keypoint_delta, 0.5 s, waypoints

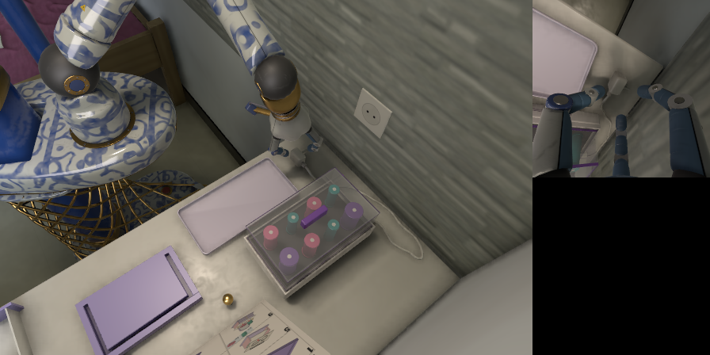R 71 664 500, 22 96 16, 79 -28 55, 54, tips 0 -35 147, 30 17 146, -30 17 147. Base. Camera 749, 0 85 52, 100 0 0

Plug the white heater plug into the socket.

R497555497503498503495500499t500500500i500500500m500500500 B500500500
